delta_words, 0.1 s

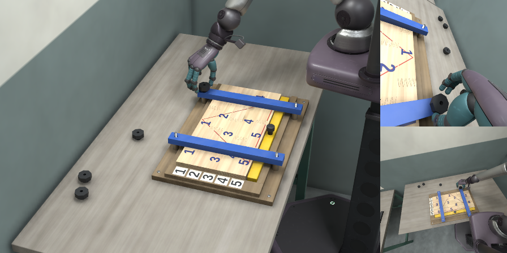R 20 1070 1710, -1 100 1, -83 0 -55, 47, tips 15 16 124, 24 77 125, 6 78 125, -10 40 66, -22 39 59. Base. Camera 1148, -1 59 81, 100 2 0

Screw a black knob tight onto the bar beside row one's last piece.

R right 2 away 1 ccw 38 close 1t500500500i500500500m500500500r500500500l500500500 B500500500
